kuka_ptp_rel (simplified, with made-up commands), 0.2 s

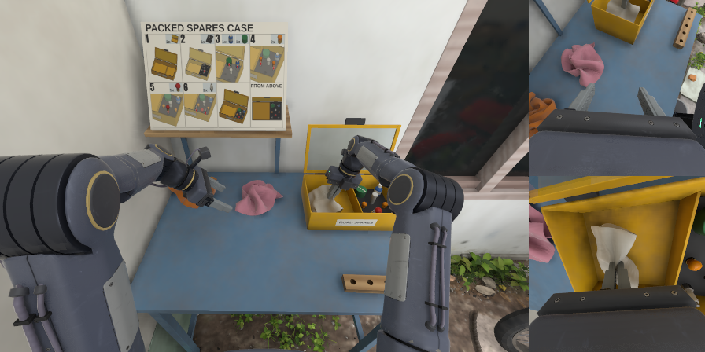R joints 5 56 -4 50 -3 73 -6, 640 -252 84, 1 24 -97, -1 -97 -24, 3. L joints -37 31 -51 96 50 62 -104, 514 122 206, 22 -60 -77, -94 -35 0, 79. Torso joints 476. Base. Head 0 41. Camera 58 0 697, 75 0 -66, 0 -100 0

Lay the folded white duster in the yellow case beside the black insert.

R: PTP_REL {A1 0.81, A2 0.41, A3 0.14, A4 -0.34, A5 0.15, A6 -0.08, A7 -0.75}
R: GRIP(0.0)
